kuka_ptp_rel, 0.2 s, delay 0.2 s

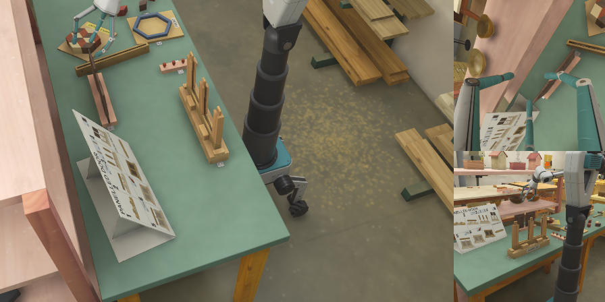R joints 83 53 -99 121 45 -66 -102, 642 -170 294, 55 8 -83, -83 0 -55, 78, tips 0 -46 200, 39 22 199, -39 23 200. Torso joints 523. Base. Camera 717 1115 1374, -26 -53 -80, -93 37 6

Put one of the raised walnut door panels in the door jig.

PTP_REL {A1 0.54, A2 -5.34, A3 0.61, A4 -7.44, A5 9.55, A6 -2.79, A7 -4.45}
GRIP(77.7)
